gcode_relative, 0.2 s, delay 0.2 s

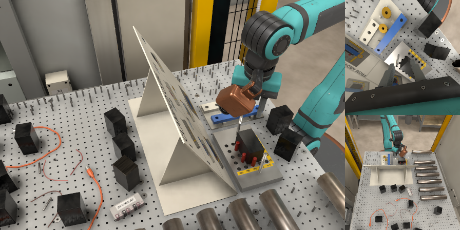R 362 -6 124, 0 1 -100, -63 78 1, 42. Base. Camera 857 377 726, -38 -58 -72, -83 55 0

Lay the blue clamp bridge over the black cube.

G91 G1 X-10.0 Y-17.6 Z-2.7 A0.1 B0.3 C-8.9 S41.7
